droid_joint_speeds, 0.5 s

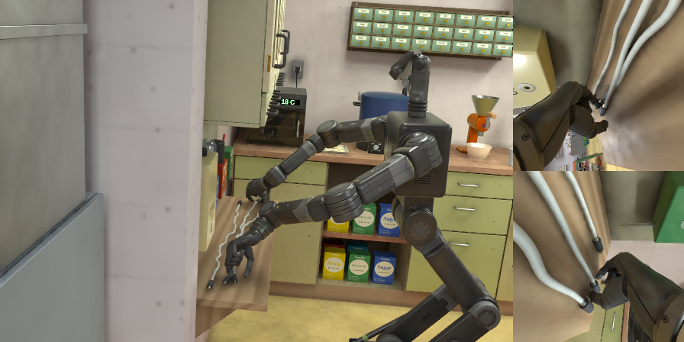R joints 74 44 -108 76 25 -72 61, 549 -445 14, -15 -66 -73, 98 -21 0, 16, tips 15 25 124, 15 68 125, 6 44 74, -10 40 66, -21 39 59. L joints 66 37 -94 80 17 -82 55, 562 344 24, -8 67 -73, -99 -12 -1, 16, tips 15 -25 124, 15 -69 125, 6 -44 75, -10 -40 66, -21 -39 60. Torso joints 297. Base. Camera 457 2012 794, 4 -97 -25, -100 -6 6

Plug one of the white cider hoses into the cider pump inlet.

[0.00, 0.00, 0.00, -0.01, 0.00, 0.00, 0.00, 0.84, 0.000, 0.000, 0.000, 0.000, 0.000, 0.000, 0.000, 0.000, 0.000, 0.000, 0.000, 0.000, 0.000, 0.000, 0.000, -0.03, -0.01, 0.00, -0.02, -0.02, 0.02, 0.03, 0.84, 0.000, 0.000, 0.000, 0.000, 0.000, 0.000, 0.000, 0.000, 0.000, 0.000, 0.000, 0.000, 0.000, 0.000, 0.000, 0.000, 0.000, 0.000, 0.000]
